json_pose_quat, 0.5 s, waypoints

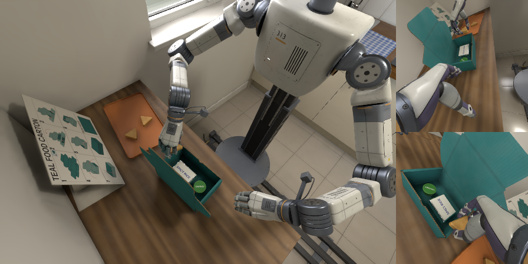R 564 -104 1000, 0 0 -100, 86 50 0, 38, tips 15 15 124, 21 59 126, 4 78 125, -13 62 121, -28 64 109. L 495 248 1019, -15 -9 -98, -49 87 0, 96, tips 15 12 123, 21 -105 124, 4 -106 125, -12 -107 122, -27 -103 103. Base. Camera 779 218 1724, -39 -37 -84, -74 68 4
{"right": {"position": [0.564, -0.104, 1.000], "rotation": [0.002, -0.499, -0.867, 0.000], "gripper": 0.038, "thumb": [0.015, 0.015, 0.124], "index": [0.021, 0.059, 0.126], "middle": [0.004, 0.078, 0.125], "ring": [-0.013, 0.062, 0.121], "little": [-0.028, 0.064, 0.109]}, "left": {"position": [0.495, 0.248, 1.019], "rotation": [0.085, 0.252, -0.964, 0.022], "gripper": 0.096, "thumb": [0.015, 0.012, 0.123], "index": [0.021, -0.105, 0.124], "middle": [0.004, -0.106, 0.125], "ring": [-0.012, -0.107, 0.122], "little": [-0.027, -0.103, 0.103]}, "base": [0.000, 0.000, 0.000]}

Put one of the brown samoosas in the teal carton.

{"right": {"position": [0.572, 0.067, 0.994], "rotation": [0.001, -0.594, -0.804, -0.003], "gripper": 0.024, "thumb": [0.015, 0.024, 0.124], "index": [0.020, 0.053, 0.124], "middle": [0.004, 0.076, 0.125], "ring": [-0.013, 0.060, 0.121]}, "left": {"position": [0.494, 0.248, 1.019], "rotation": [0.085, 0.252, -0.964, 0.023], "index": [0.021, -0.106, 0.125], "middle": [0.004, -0.105, 0.126], "little": [-0.028, -0.105, 0.102]}}
